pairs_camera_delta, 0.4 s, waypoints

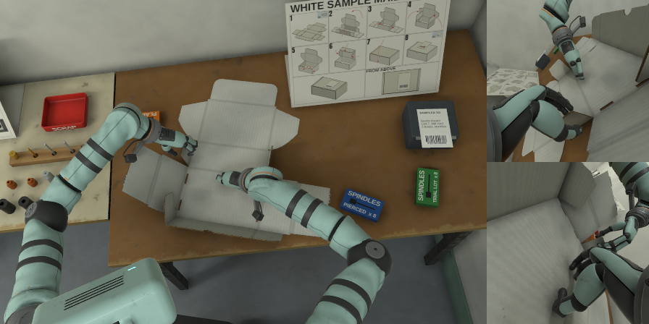R -17 57 1296, 15 11 98, -94 -29 18, 24, tips 12 14 90, 13 65 92, 5 37 62. L -166 -25 1285, 13 39 91, -99 8 10, 28, tips 13 -19 104, 17 -59 105, 4 -61 105. Base. Camera 1189, -9 -43 -90

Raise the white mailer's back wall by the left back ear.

R: position x=+1 y=+5 z=+10 rotation rx=-0.1 ry=-0.4 rz=+0.2 grip=+4 thumb thumb_x=+6 thumb_y=-4 thumb_z=+2 index index_x=-1 index_y=+0 index_z=+0 middle middle_x=+0 middle_y=+0 middle_z=-1 | L: position x=+0 y=-1 z=+1 rotation rx=-0.1 ry=+0.0 rz=+0.0 grip=-10 thumb thumb_x=+0 thumb_y=-5 thumb_z=+0 index index_x=+1 index_y=+6 index_z=+1 middle middle_x=+0 middle_y=+6 middle_z=+0 | base forward=+0 left=+0 turn_left=+0.0
